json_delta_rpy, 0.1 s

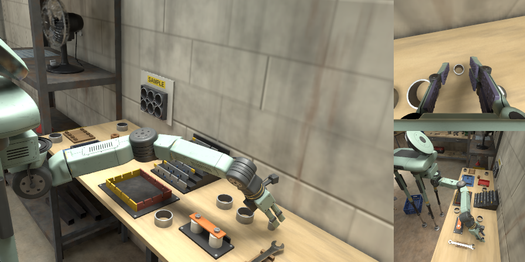R 788 -522 54, 61 -14 -78, -22 -98 0, 42. Camera -44 -997 697, 65 67 -37, 74 -67 7

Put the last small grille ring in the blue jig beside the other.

{"arm": {"position": {"x": 1.6, "y": -0.3, "z": -5.7}}}
